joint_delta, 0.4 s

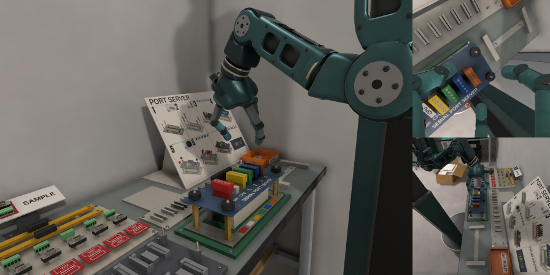R joints 77 -13 133 5 -86 124, 88 -293 189, -42 -26 -87, -82 51 24, 74, tips 0 -48 153, 35 20 152, -41 24 152. Torso joints 813. Base. Camera 415 270 320, -35 -91 -22, -93 37 -3

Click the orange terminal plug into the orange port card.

R415573561452368576506t500500500i506503500m499500500 B500500500
